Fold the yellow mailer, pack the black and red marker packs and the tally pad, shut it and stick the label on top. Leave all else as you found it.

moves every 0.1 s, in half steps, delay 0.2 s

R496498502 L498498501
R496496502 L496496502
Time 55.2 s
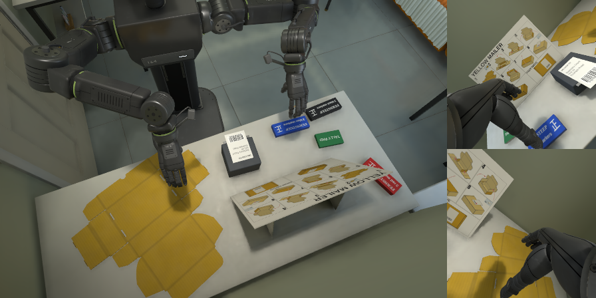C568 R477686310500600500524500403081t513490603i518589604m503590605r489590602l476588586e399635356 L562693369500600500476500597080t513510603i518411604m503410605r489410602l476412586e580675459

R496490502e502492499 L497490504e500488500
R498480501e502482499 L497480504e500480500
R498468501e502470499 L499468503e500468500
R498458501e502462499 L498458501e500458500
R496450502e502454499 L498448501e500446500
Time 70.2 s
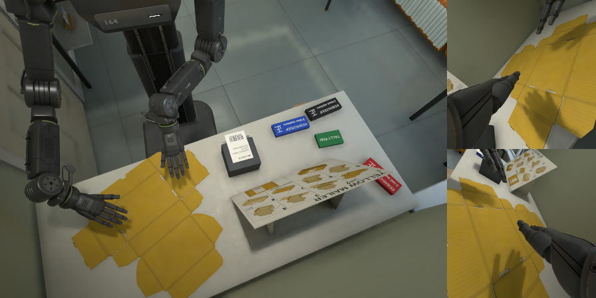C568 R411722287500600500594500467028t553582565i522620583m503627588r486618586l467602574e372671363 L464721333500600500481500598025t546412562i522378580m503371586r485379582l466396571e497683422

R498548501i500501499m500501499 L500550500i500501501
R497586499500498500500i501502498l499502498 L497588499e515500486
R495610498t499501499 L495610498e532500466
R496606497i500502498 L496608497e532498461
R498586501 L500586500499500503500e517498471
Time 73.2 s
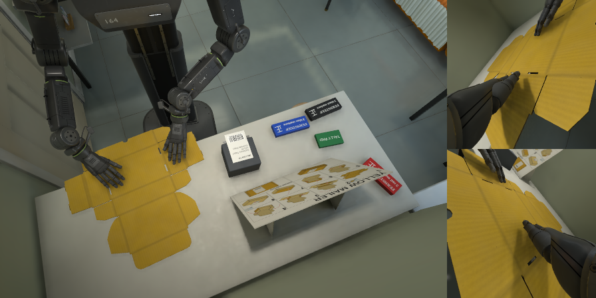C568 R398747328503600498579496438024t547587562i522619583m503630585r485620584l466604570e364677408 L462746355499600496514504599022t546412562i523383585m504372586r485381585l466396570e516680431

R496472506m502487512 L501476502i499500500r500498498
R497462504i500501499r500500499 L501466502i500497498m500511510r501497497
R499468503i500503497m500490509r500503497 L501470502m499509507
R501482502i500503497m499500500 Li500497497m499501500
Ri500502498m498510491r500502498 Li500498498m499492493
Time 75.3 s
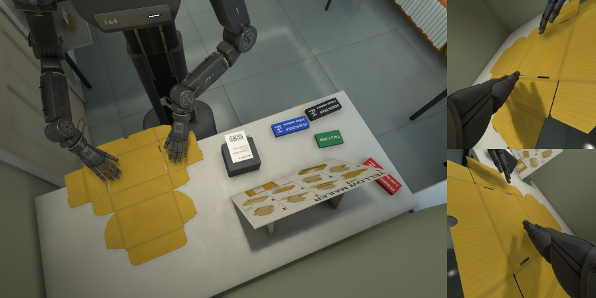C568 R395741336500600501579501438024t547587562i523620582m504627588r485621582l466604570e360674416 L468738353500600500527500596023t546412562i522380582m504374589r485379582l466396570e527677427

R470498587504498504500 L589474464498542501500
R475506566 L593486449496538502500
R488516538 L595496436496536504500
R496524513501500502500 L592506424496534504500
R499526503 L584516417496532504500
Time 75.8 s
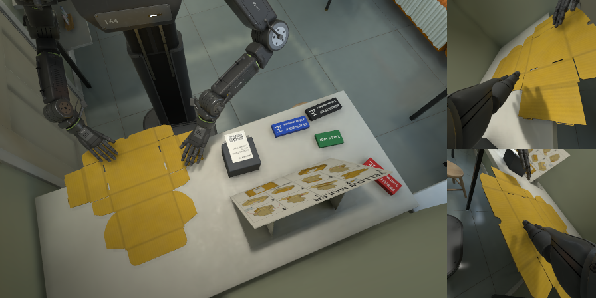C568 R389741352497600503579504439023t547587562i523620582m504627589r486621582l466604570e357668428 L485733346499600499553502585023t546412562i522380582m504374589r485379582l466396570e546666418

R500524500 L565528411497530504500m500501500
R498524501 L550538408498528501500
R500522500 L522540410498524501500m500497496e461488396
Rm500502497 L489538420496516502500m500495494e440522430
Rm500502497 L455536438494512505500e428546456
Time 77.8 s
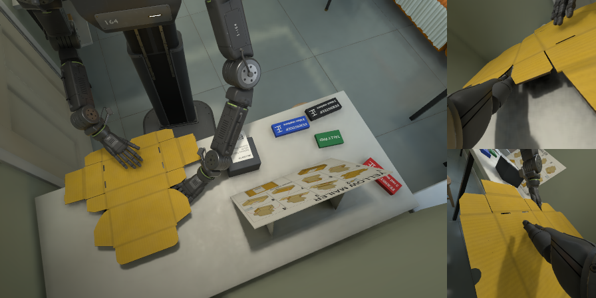C568 R419744342509599494579489439025t547587562i523620582m504629586r486621582l466604570e373677423 L476750306484598488575520563023t546412562i522379581m504374589r485379582l466396570e521667381

R519546497495500494500 Lm500498497
R507550501
R505546502499500498500 L498500501498500501500i501500500m499497496
R504534503 Lt501501500
Rm502495506r500498503 Lt502501500m500497495
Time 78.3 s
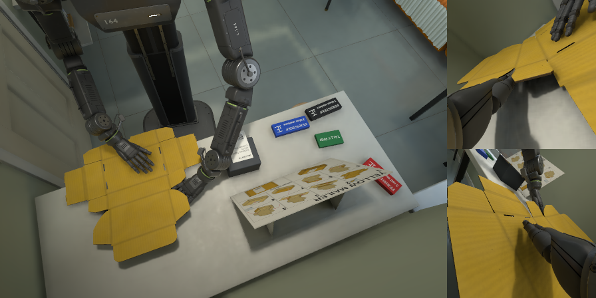C568 R425751341515598488577481440028t547587562i523622579m502633581r485624579l466604570e373678418 L476750307484598487575520563023t545412563i522379581m504374589r485379582l466396570e521667381

Ri500497504 Lt502500500m500497495
Rm503494507r501496505 L498496501t503501500i500499499
Ri500496505m503493508 Lm500497497
Ri500495506m503493509r501495506 Lt502500499m500497496
Ri500495506m503492510r501494507 Lt500499499i501501500m500498497
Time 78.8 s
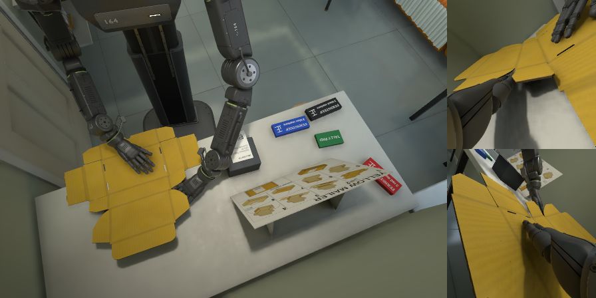C568 R425753340517598486576478439029t547587562i522624577m502634579r485625577l466604570e371678416 L476750307484598487575521563025t547413563i522379581m503372587r485379582l466396570e521668381

Ri500495507m503492510r501494507 Lm500500499
Ri500495507m503491511r501494507 Lt505501499i501500498m500501501
Ri500493508r501494507 Li500499498
Ri500492508m504490511r501494507 Lt503501499i500498497
Ri500492508m504489512r501494508 L494486501495500507500i500497497
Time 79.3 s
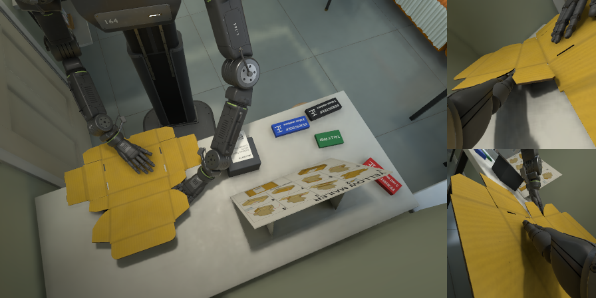C568 R426752340517597486576478439028t547587562i523623578m503633581r485624579l466604570e371678416 L476750306484598487575521563023t546412562i523381582m503371585r485379582l466396570e521668381

Rm504489512r501493508 L487466500484500517500t504501500i500497497
Rm504489512r501493508 L488440499481510521500t503501500i499497497
Rm504488513r501492508 L497418499486524516500t504501499e546486511
Rr501492508 L501408511493534508500e563468497
Ri499493508m504487514 L497404529498536505500i500502503
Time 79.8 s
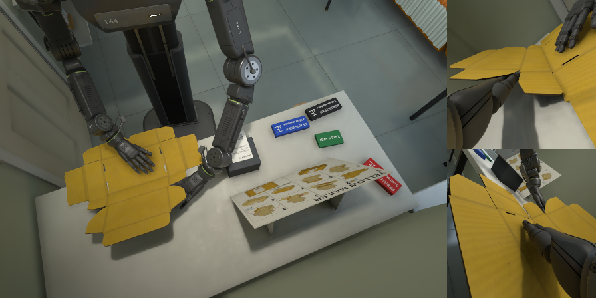C568 R426752340518597486576477439027t547587562i523622580m503631582r485623580l466604570e371678416 L474742306474595480576532557028t549415565i523377578m503371586r485379582l466396570e525669385

Rm503486515r501491509 L484412553502530504500
Rr501491510 L473424574504524503500t496494494
Ri499491510m504484517 L463440586504514503500t495493493
Rm504485515r501491509 L458458598504508504500t494494494e557474534
Rr501491509 L454472600t491492494i503498497e548480532
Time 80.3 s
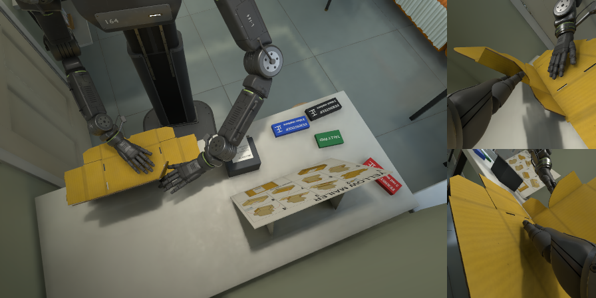C568 R426752340518597485576477439026t547587562i522621581m503631583r485622581l466604570e371678416 L472726318471595485586533539029t555419565i518382584m503371586r485379582l466396570e540661388

L453484602t490492493i505497497e538484530
L451498603t488491494i509496496e524494530
Rm504485515 L450512604t486491494i513495496
Rm503485514 L449528600t482490495i516494495
L451542594t480489495i519493495
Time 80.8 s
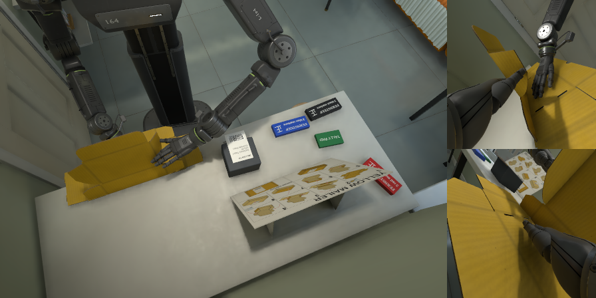C568 R426751341519597484576476440025t547587562i523620582m504630584r486622582l466604570e370678417 L465725336470594486586533539028t560419562i509385586m501371585r485379582l466396570e547658393

Ri498494506m500485513 L461538574t477488496i521493493
Rm500485512r498494506 L479526542t489496501i514496494
Ri498494505m499485513 L492512515t501502504i510498495
Rr498494506 L498504501500502500500t504503504i507500498
Ri498495504m498485513 Lt505503502i504501501
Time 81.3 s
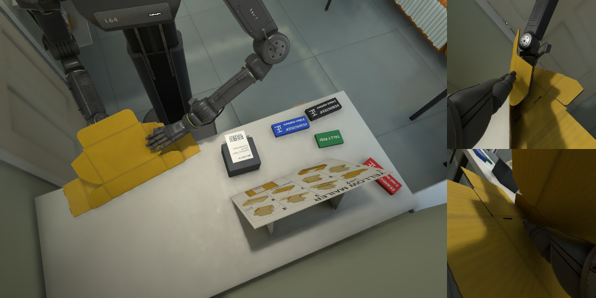C568 R426751341519597485577476440024t547587562i523619583m507628586r487620584l466604570e370678416 L457731352469594486585534539023t542409560i528376576m503371585r485379582l466396570e545664402

Ri498495505r498495505 L501502497t502502501i501502503
Ri498494505m497485513r497495505 L511486477t502501501i500503504
Rm497485513 L525460443i499502503
Rm496485513 L538446407
Ri498495505r498496504 L545450385i497502503
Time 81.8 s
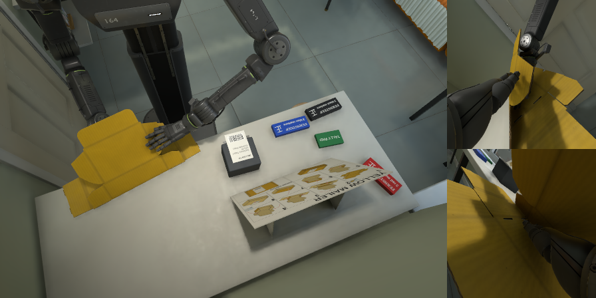C568 R426751341519597485577476441024t547587562i522619582m506628586r485621583l466604570e370678416 L458729349468594486586534538026t547413562i530377577m503371585r485379582l466396570e546662399

Ri499496505m496484514 L551470380i497502503
L557488382501500497500i497503504
Ri499495506m496484514 L575500404504496494500i496501502
Ri499496505r498496504 L601504433505492488500
Ri500497504m495484514 L614502481508486485500
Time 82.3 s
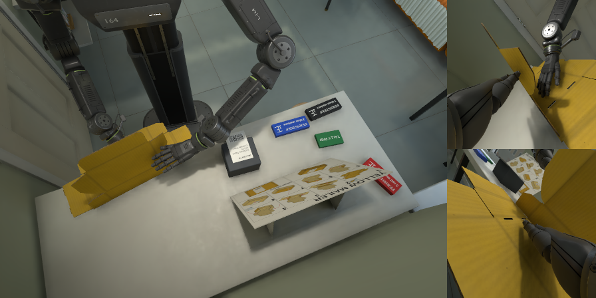C568 R426751341519597485577476441024t547587562i522619582m505629585r485621583l466604570e370678416 L468722327469594487586534538025t547413562i526380581m503371585r485379582l466396570e547657390

Rr498497503 L611496525509482482500i499499498
Ri500495505 L599488562511480481500
Ri500493507 L586482586512480480500
Ri500494506m495484515r499497503 L544486596512484483500i500499499
Ri501496504 L484496602511490486500
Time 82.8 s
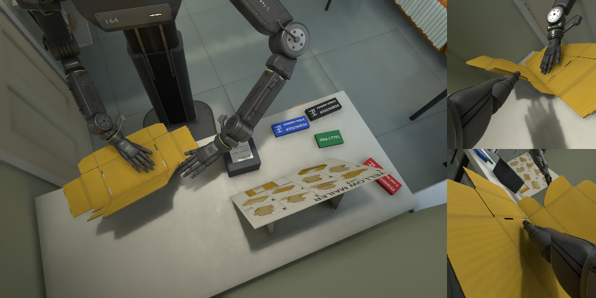C568 R426751341518597485577476441025t547587562i521620582m504629585r484621582l466604570e370678416 L493721331484598490584519551024t547413562i522380583m503371585r485379582l466396570e558647397

R495512498r500497503 L434502600508496489500
R495498498i502497503 L410506597508500489500i500498498
R496484497 L402504563
R495472498m495484514 L394506516504500494500
R476466514504500504500i500501499m495485512r501502499 L386506470504500494500
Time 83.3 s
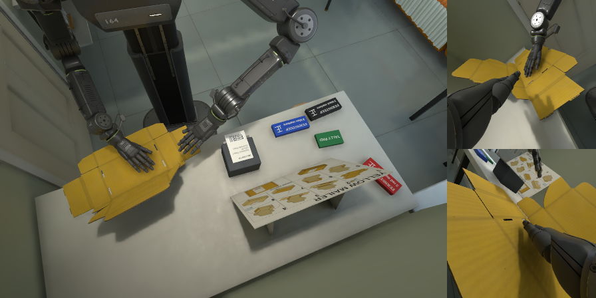C568 R426750341517598486578478441022t547587562i523618584m504626589r484619585l466604570e371678417 L483721352493600496583508555025t547413562i523379581m503371585r485379582l466396570e560649407

R447462541502498499500i500503497r501503497 L382508443504502494500
R419470566498496496500m499495503e414446548 L380508435504504494500
R402484581497494495500m502508494e395430540 L379506433
R394496587497492495500m504513489r500499500e395424531 L380506435503504496500
R392504588497490495500m504512490r500499500e412426531 L382506434503502496500
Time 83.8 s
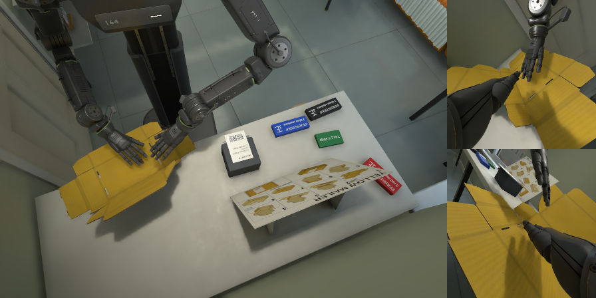C568 R415743350518597487579478442017t547587562i523620582m500614599r485619585l466604570e359670425 L458723342498600499584502554025t547413562i522379581m503371586r485379582l466396570e541664393

R391510586497490495500m502507493r500503496e454442546 L406506447
R392516584495492494500m501505495 L444502470499502498500
R394526583493496490500
R396536582491498487500
R419532566492500488500
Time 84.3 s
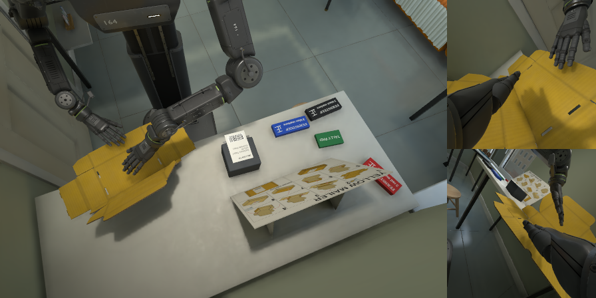C568 R394745366523596486581473448024t547587562i523620582m503628587r486619586l466604570e349660433 L440724332500600501585500553025t547413562i522379581m503371586r485379582l466396570e524667382

R452520538
hold
hold
hold
hold
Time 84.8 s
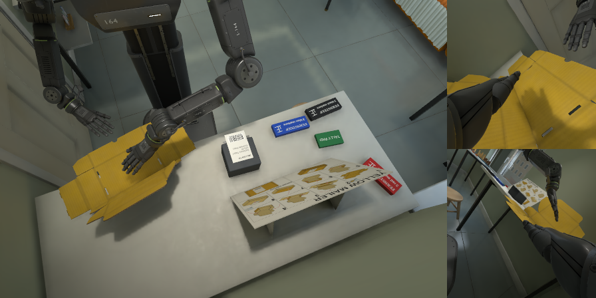C568 R382750376529594482579466449025t547587562i523620582m504629586r486619585l466604570e355660439 L441724332500600500585500553025t547413562i522379581m503371586r485379582l466396570e524667382

hold
hold
R502498504
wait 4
Rr500499500 Lt510508505i499504505m500503503
Rr500502497 Lt519530519i498513513m500510510r501505505l501501502
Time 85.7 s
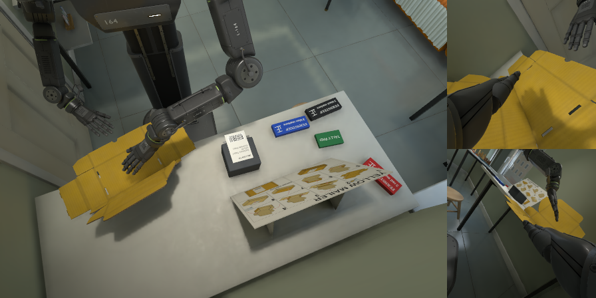C568 R382750376529594482579466449025t547587562i523620582m504629586r486619585l466604570e355660439 L441724332500600500585500553025t547413562i522379581m503371586r485379582l466396570e524667382

Lt509555534i496521518m500523516r502513511l504505507
Lt479573537i496527517m500529514r503523516l506510510
Lt454568524m500525510r503519512l507511510
Lt456545508m500514504r502513507l506511509
Lt476524498m500508501r501510504
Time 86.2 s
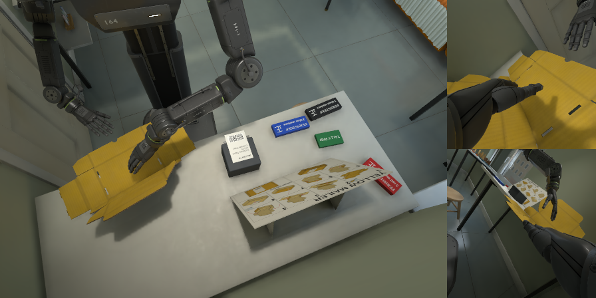C568 R382750376529594482579466449025t547587562i523620582m504629586r486619586l466604570e355660439 L441724332500600500585500553062t550477602i518405601m503399603r488397596l471403579e524667382

Lt489510498i500501501l502504503
Lt495504499m500502500
hold
R491504496500496500500 L490512498500494500500
R475512486500490500500 L466542490500484500500
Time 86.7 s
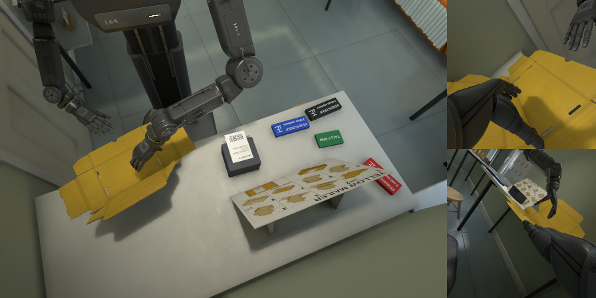C568 R382750376529594482579466449025t547587562i523620582m504629586r486619585l466604570e355660439 L441724332500600500585500553080t514511603i518411604m504410605r489409602l476412586e524667382

R458522474500484500500 L443566484500474500500
R450526467500480500500 L432578481500472500500
R454530467500480500500 L444572486500476500500
R472538472500486500500 L467554492
R500540478500492500500 L488540499497492499500
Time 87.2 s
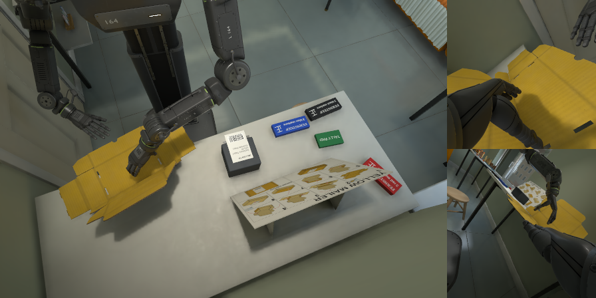C568 R375754372531594485583466457025t547587562i523620582m504629586r486619585l466604570e352664429 L431735329500600501577500564080t513511603i518411604m504410605r489409602l476412586e508673384

R527532478 L501530502
R545520477 L502526504
R556510474 L504524503502500499500
R550494475e503502501
R531468482 Lm500500502
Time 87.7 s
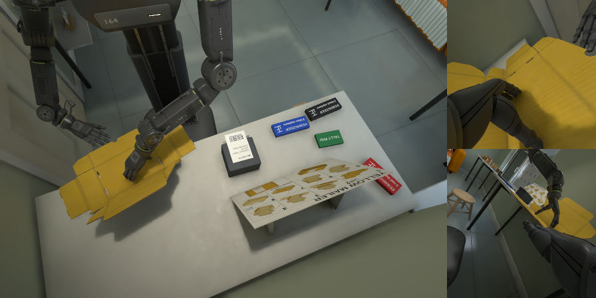C568 R377760366532594486586465462025t547587562i523620582m504629586r486619585l466604570e355670420 L428741329498600498573503568080t512511603i518411604m503410604r489409602l476412586e504674386

R512446489
R506434490 Lt501498501
R512434483r500499500l500499500 Lm500499503
R520436472m500501499r499502497l500500499 Lt501497501
R526446462m500501499l500502497
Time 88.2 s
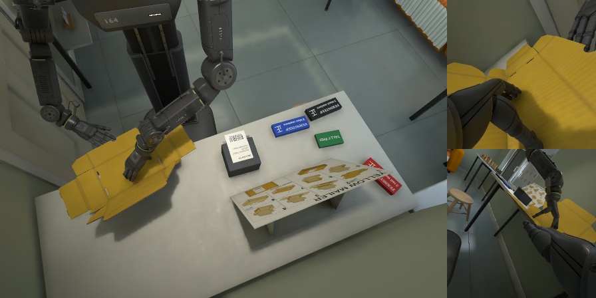C568 R383752363531594487586466461024t547587562i523620582m504628587r486619585l466602573e350664425 L428741329498600498573503568080t512512603i518411604m503411604r489409602l476412586e504675386

R532456452l500502497 L504522503
R536470443m500502497r499505494l500502498 Lt501497501m501499502
R538486438m499503496r499506492l500502499e495512460 Lm501498502
R540502437m499503496r499507491l500501500
R539518440r498508490 Lt502497501
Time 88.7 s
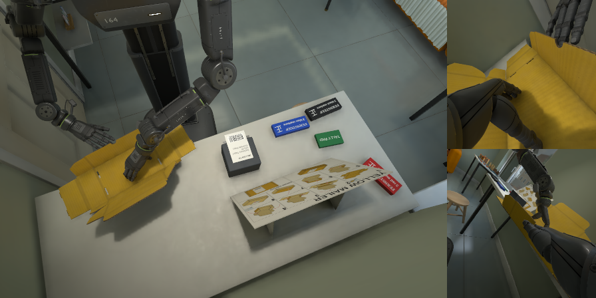C568 R388742355531594486586466461024t547587562i523620582m504627589r486616589l467603571e347663422 L428741329498600497573504568080t512511603i518411604m503411605r489409602l476412586e504675386

R532522448m500503497r497507490l499500500
R519518466r496505491l500501499 Lt502497501
R509510482r495504493l500501499 Lm501498502
R503506492501500502500m499501498r496501496
Rr496502495 Lt502497501
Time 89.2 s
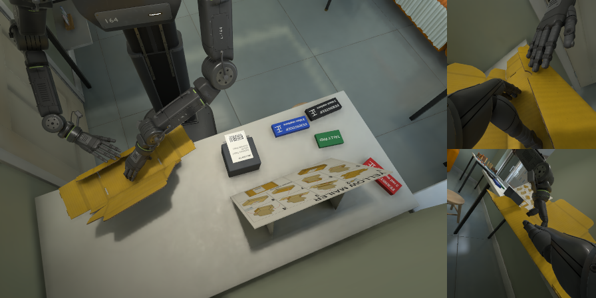C568 R395745346532594486585465462024t547587562i523620582m504628587r487622582l466604571e350667415 L428741329497600497573504568080t512511603i518411604m503410605r489409602l476412586e504675386

Rm498500499r498501498 Lt502496501m502498501
R492498511m498501498r500500501
R472486541m497501499r502498504
R445472559503498505500m497500500 Lt502495501
R422462553505490513500m499500500r502498504 Lm501498501
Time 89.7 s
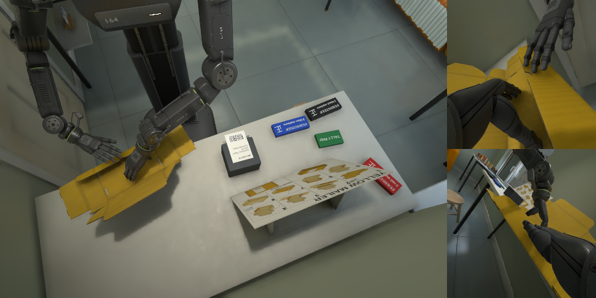C568 R394744346532594486586465462025t547587562i523620582m504629585r483625576l466604570e349666417 L428741329497600497573504568080t513511603i518411604m504410606r489409602l476412586e504675386

R405456534508482521500m501500501r501498504
R397452518511474526500r500498503e418418479 Lt502494502
R404452501512478528500r500498503 L504522498506504495500t502494501
R424454482512488528500r500499501 L512518496506510495500t502495501m501499501
R446458469512500528500 L519516493506518495500t501496501
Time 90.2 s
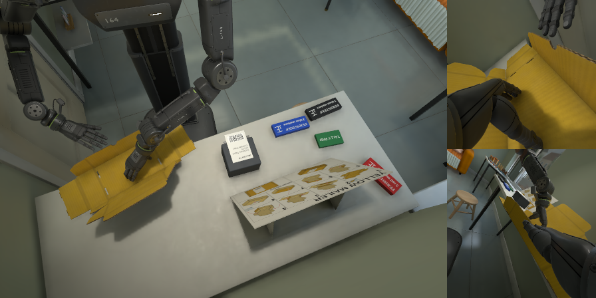C568 R376735356521597492593477471025t547587562i523620582m503630585r486622582l466604570e334651419 L429741329498600497573503568080t513510603i518411604m504410605r489409602l476412586e504674386

R460458460510508529500 L526516489504526496500t499497500m500500501
R471464465507508523500 L529520487505528497500
R486478476r500501499 L529524487504524496500t494498500m499502501e512472458
R496490488501502506500 L527528491503518496500t493498500m498503501
L521528494t490498500m498505501
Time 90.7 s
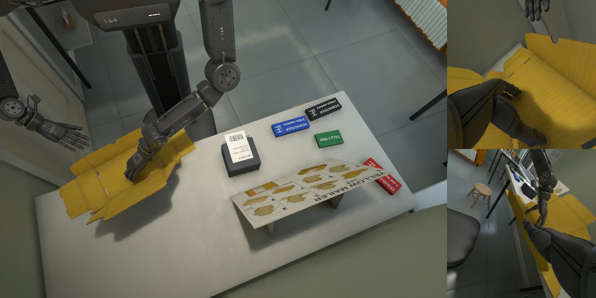C568 R364726350502600500595498469025t547587562i523620582m503629586r486621582l466604570e325639412 L431741327498600499583502556080t521508603i518411604m505407605r489409602l476412586e508670379

R501500497501500502500 Lt489497500m497506502
Lt488498500m497507502
Lt486497500m497509503
Lt485497500m496510503
Lt484497500m496511503
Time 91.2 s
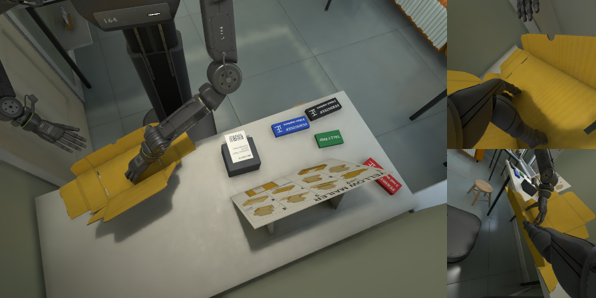C568 R364726350500600500595500469025t547587562i523620582m503629586r485622581l466604570e325639411 L432741326499600499586501552080t522508602i518411604m506405604r489409602l476412586e509668377

Lt483497500m496512503
R505502493 Lt483496499m495513503
R506502490 Lt486495499m495514503
Lm495515503
Lm495516503
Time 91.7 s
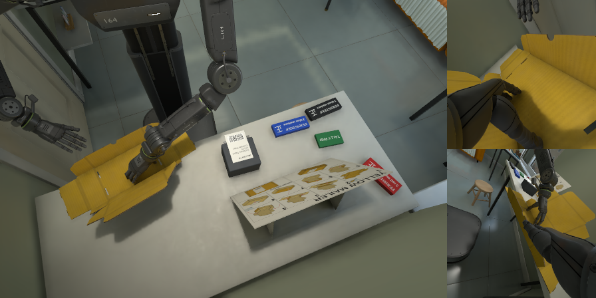C568 R364726350500600500595500469025t547587562i523620582m503629586r485622581l466604570e325639411 L432741326499600499586502551080t512510602i518411604m505405604r489409602l476412586e509668377

Lm495517504
Lm495519504
Lt491495500
Lt493496500m498518503
Rm500501498 L513526498504500496500t495496500m499518503
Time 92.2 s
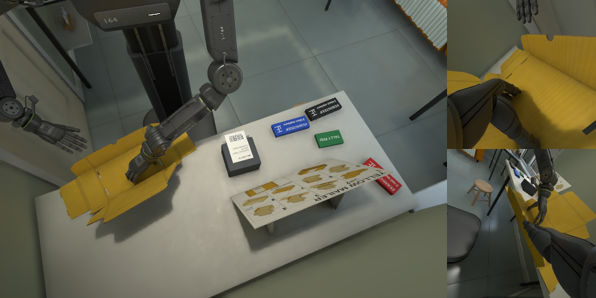C568 R364726349500600500595500469025t547587562i523620582m503629586r485622581l466604570e325639411 L432741326498600498586502551080t509509602i518411604m502408605r489409602l476412586e509668377

Rt504498502i499498502m500501499
Rt517482511i498491509m500495505r500497503 Lt497496501
Rt517457527i496481516m500482513r501490510l502497504 Lt498496501
Rt496435537i496476518m500470517r503479516l505492509 L513528503t499497501m500513503
Rt459424531i497483511m500471512r503476515l508488512 L513528503t500497501m500512503
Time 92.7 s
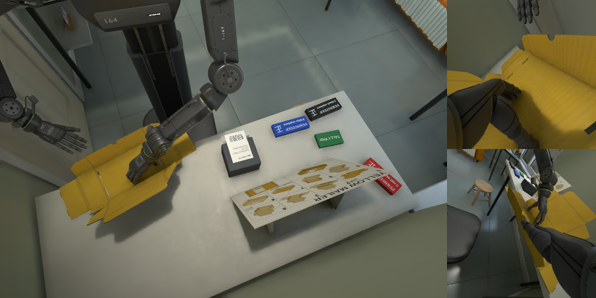C568 R364726349500600500595500469027t553583565i522617585m503628587r486621582l466604570e325639411 L433741326497600498586503551080t508509602i518411604m501413605r489409602l476412586e510668377

Rt455444516i498487507m500482506r502485509l507488511 Lt502497501m501511503
Rt465468502m500490502r501488505l505492506 Lt503497501m501510503
Rt484486498l502496503 Lt503497501
Rt492494498i500498501r501495501 Lt504498501m501509503
Rl501499501
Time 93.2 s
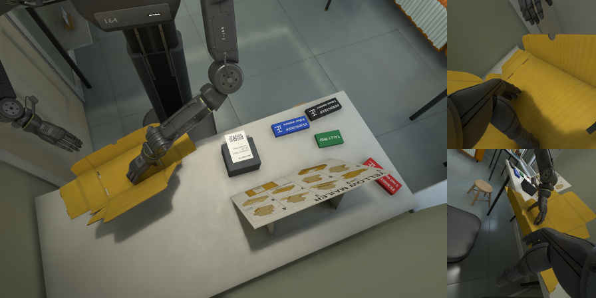C568 R364726349500600500595500469081t521496605i517591603m504593605r489595601l475590584e325639411 L433741326497600498586503551080t508509603i518411604m502413605r489409602l476412586e510668377

Lt505498501m500508503
hold
Lt506498501m500507503
Lt507498501m500506503
hold
Lt507498500m500505503
Lt507498500
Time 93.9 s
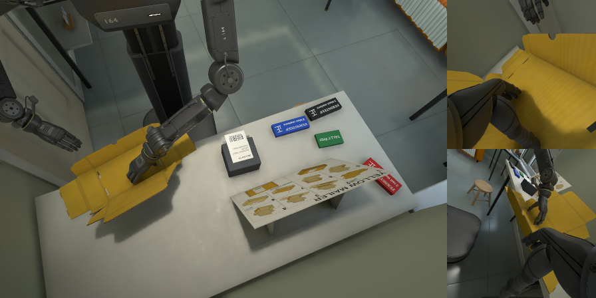C568 R364726349500600500595500469081t513490603i517589604m504590605r490590602l476588586e325639411 L433741325497600498586503551080t510508603i518411604m503413606r489409602l476412586e510668377

Lm500504503
Lt508498501
Lm500504502
hold
Lt508498501
Lm500503502
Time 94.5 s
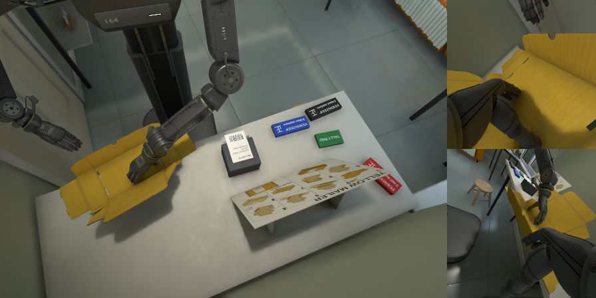C568 R364726349500600500595500469081t513490603i517589604m504590605r490590602l476588586e325639411 L433741325497600498586503551080t512508603i518411604m504412606r489409602l476412586e510668377

Lm499502502
Lt509498501
R502496495500502500500 Lt508499500
R506470472500512500500 Lm499501502
R512442449500526500500t500504501i500498501m500497500r500497500l500499501e483466480
R537446450500534500500t500506502i500499500m500499500r500496500l500497502 Lt507498500
R564470467500534500500t500513503i500496502m500497501r500495500l500496502 Lm499501502
R584494484500532500500t500506500i500496500m500496500l500498501 Lm499500502
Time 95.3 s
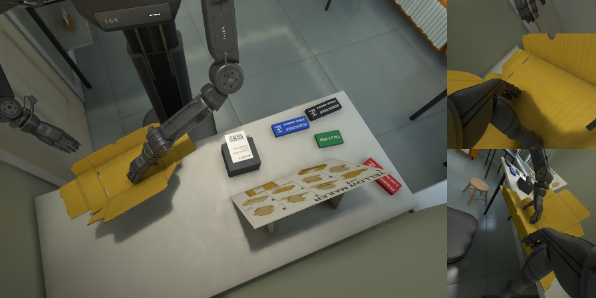C568 R365720344500600500592500460081t513492604i517588605m504589605r490588602l476587586e323635408 L433741325498600498586503551080t514508603i518411604m503412605r489409602l476412586e510668377

R592502492499532498500t500505499i500491500m500493499r500495500l500496502
R593504493499534498500t500499499i500491500m500489500r500495500l500494503 Lt506498501
R595504492499534498500t500503500i500493499m500489500r500493500l500493503 Lt505498501
R592504492500534500500t500505500i500493499m500489500r500490500l501491503 Lm499499501
R589508491500532500500t500506500i500497500m500495500r500495500l501497501
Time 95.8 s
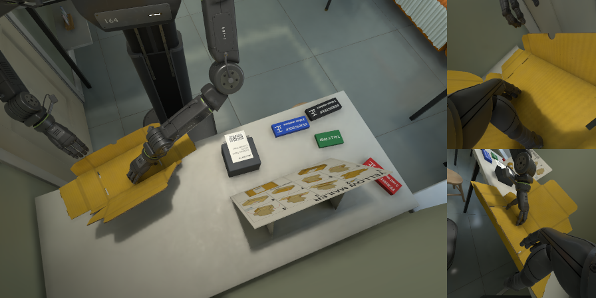C568 R381718341500600500580500441066t513501605i517577606m504581605r490581602l476581589e326641408 L433741325498600498586503551080t515508603i518411604m504411605r489409602l476412586e510668377

R565526492500524500500i500496500m500495500r500495500l500495501 Lt505498500
R538550492t500504500i500496500m500496500r500495500l500495500
R514570493t500504500 Lt504498500
R504574494t500504500i500496500m500496500r500495500l500496500e529528496 Lm499499502
R507556487t500504500i501495500m500495500r500495500l500496500e525524492
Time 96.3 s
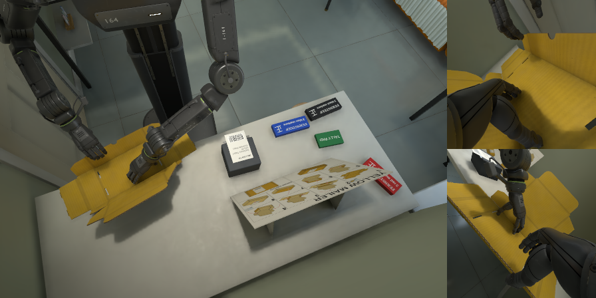C568 R398724340500600500566500425049t513507605i517569605m504568605r490570602l477570592e343662415 L434741326498600498586502551080t514508603i518411604m503411605r489409602l476412586e510668376

R512530478t500504500i501495500m500495500r500495500l500496500
R512510478t500504500i500495500m500495500r500495500l500496500
Rt500504500i500495500m500495500r500495500l500496500 Lt503499501
Rt500504500i500495500m500495500r500495500l500496500
Rt500499500i500494500m500495500r500495500l500496500
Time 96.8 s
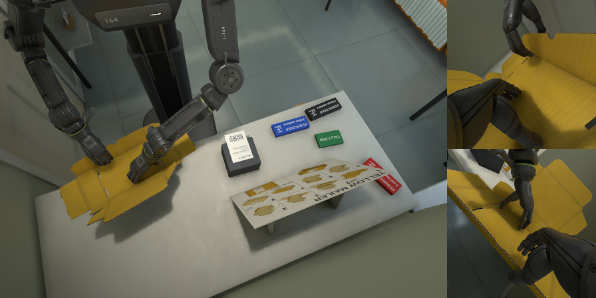C568 R400732337500600500567500425036t513513605i518562605m504561605r490562602l477564592e347666413 L434741326498600498586503551080t514508603i518411604m503411605r489409602l476412586e510668377

Ri500494500m500495500r500495500l500495500 Lt503498500
Ri500494500m500495500r500495500l500495500 Lm499498501
Ri500494500m500495500r500495500l500495500 Lt503498500
R499502498i500494500m500495500r500495500l500495500 Lm499498501
R497502499i500494500m500495500r500495500l500494500
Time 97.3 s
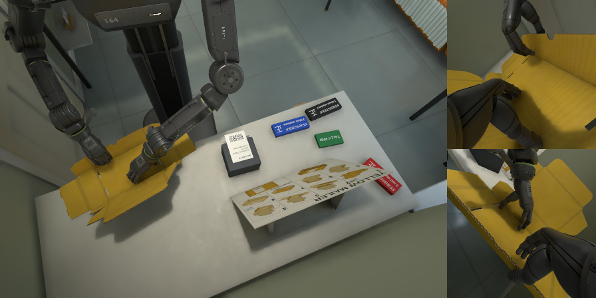C568 R400732337500600500567500425028t513512605i518553606m504553605r490555602l477557592e347666413 L433741326498600498586503551080t514508603i518411604m503411605r489409602l476412586e510668377

Ri500494500m500495500r500495500l500494500 Lt502498500
Ri500494500m500495500r500495500l500494500
Ri500495500m500495500r500495500l500494500
R498502496t500508499m500499499r500495500l500495500
Rt501521496i499491496m500496498
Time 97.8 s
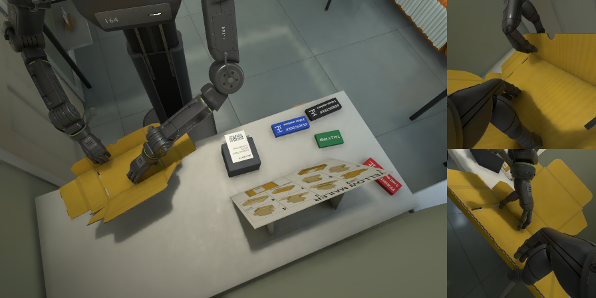C568 R400732337500600500567500425021t513512605i518545606m504546606r490547602l476549592e347666413 L434741326498600498586502551080t514508603i518411604m503410605r489409602l476412586e510668377

Rt500507499i500498499m500499499r500497500l501497500
Rt501515496i499493497m500496498r500495500l501495500
Rt502524491i499488494m500494497 Lm500498502
Rt504531485i498484491m500492496 Lt502498501
Rt503528487i498483490 L504522504
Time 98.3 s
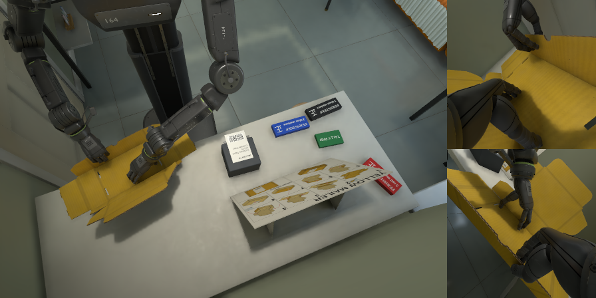C568 R400732337500600500567500425002t513525603i517538604m504541603r490540603l477541592e347666413 L434741326498600498586502551080t514508602i518411604m503410605r489409602l476412586e510668377

Rt503529486i498479488m501493498 L504510504
Ri497478487 L504496504
Rt503530485m502493498 L504484503m500499501
R504502503500504500500m501493497 L500478500t499502501m500501501
R512502510500510500500 L498482501502498499500t498503500m500502500
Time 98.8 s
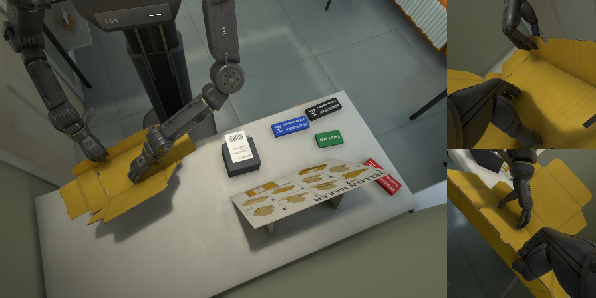C568 R400732336500600500566500425000t514527603i517538604m503536603r490538602l477539592e347666413 L434740326499600499586502551080t515506603i518411604m503408606r489409602l476412586e511668377

R522502516500516500500 L497492504t498504500m500502499
R527502518500520500500 L500500504
R529502517500520500500 L502506504m500500499
R529502517500520500500i497481488m501492495 L502516504
R525504514500518500500 L501524502
